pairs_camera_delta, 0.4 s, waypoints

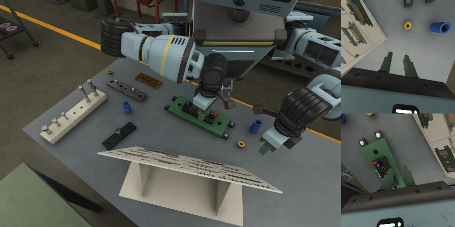R 127 2 650, 2 61 79, -65 61 -45, 27. L 316 112 562, 1 61 79, 82 -46 34, 31. Base. Camera 650, -2 -61 -79

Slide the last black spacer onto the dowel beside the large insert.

R: position x=+0 y=+0 z=+0 rotation rx=+0.0 ry=+0.0 rz=+0.1 | L: position x=+0 y=+0 z=+0 | base forward=-6 left=+2 turn_left=-1.2
